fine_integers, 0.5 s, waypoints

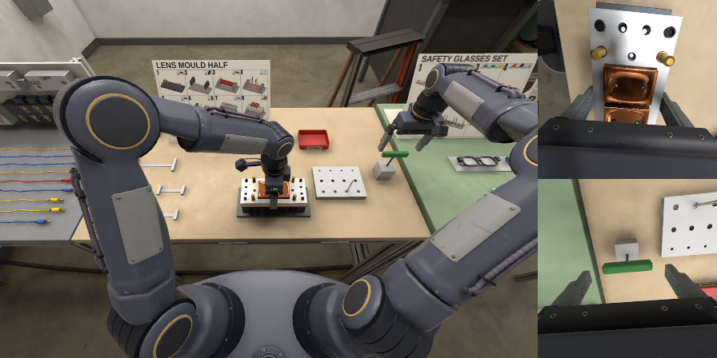R 520 -417 151, 0 0 -100, -1 100 0, 110. L 401 -15 75, -1 0 -100, 100 0 -1, 90. Base. Head 0 55. Camera 46 -2 655, 57 0 -82, 0 -100 0
52015,-41709,15060,133,-31378,-30,11000,40086,-1522,7478,-22162,-22191,31,8991,0,0,0,-5,9606

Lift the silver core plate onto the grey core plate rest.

51939,-41773,15090,171,-31413,-15,11000,40086,-1522,9678,-22173,-22272,-10,7000,37,1,0,-4,9603
